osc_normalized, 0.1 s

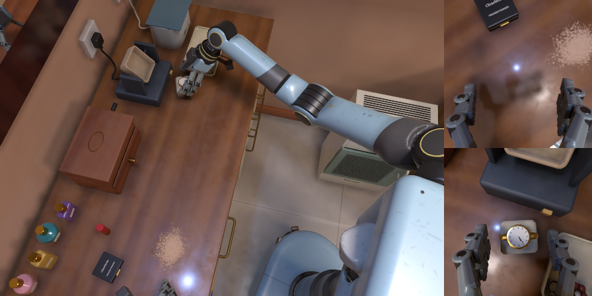R 715 -380 53, 46 30 -84, 54 -84 -1, 80. L 490 248 57, 37 -21 -90, -46 -89 2, 104. Camera 323 168 1017, 17 -36 -92, -91 -42 0

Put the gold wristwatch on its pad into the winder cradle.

[0.009, 0.011, -0.027, 0.000, 0.000, 0.000, -0.54, 0.000, 0.000, 0.000, 0.000, 0.000, 0.000, -1.00]
